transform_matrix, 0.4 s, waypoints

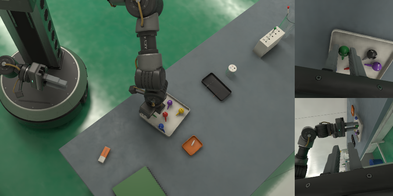R 406 333 146, 19 97 -12, 9 -14 -99, 18. L 436 666 34, 0 0 -100, -83 55 0, 22. Camera 928 605 1246, -42 3 -91, -7 100 7
right matrix: 0.977 0.089 0.193 0.406 -0.180 -0.140 0.974 0.333 0.113 -0.986 -0.121 0.146; gripper: 0.018
left matrix: -0.555 -0.832 0.001 0.436 -0.832 0.555 -0.004 0.666 0.002 -0.003 -1.000 0.034; gripper: 0.022

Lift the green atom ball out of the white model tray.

right matrix: 0.849 0.494 0.190 0.408 -0.103 -0.198 0.975 0.336 0.519 -0.847 -0.117 0.146
left matrix: -0.870 -0.493 0.003 0.434 -0.492 0.867 -0.076 0.627 0.035 -0.067 -0.997 0.084; gripper: 0.000
